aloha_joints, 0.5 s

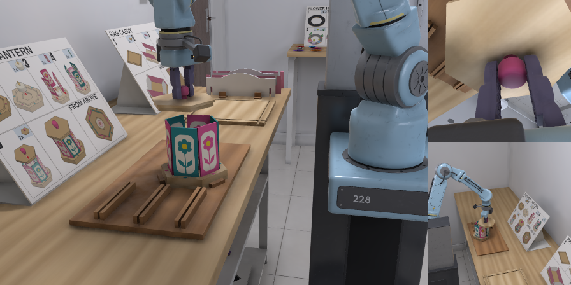R joints 43 23 -42 117 6 55 8, 164 -407 177, 0 0 -100, -87 49 0, 22. Torso joints 488. Camera 968 -120 356, -91 -25 -32, -25 97 -3
[0.742, 0.402, -0.728, 2.041, 0.104, 0.962, 0.145, 0.31, 0.488]

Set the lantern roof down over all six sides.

[0.623, 0.395, -0.723, 2.098, 0.131, 0.902, 0.275, 0.19, 0.488]
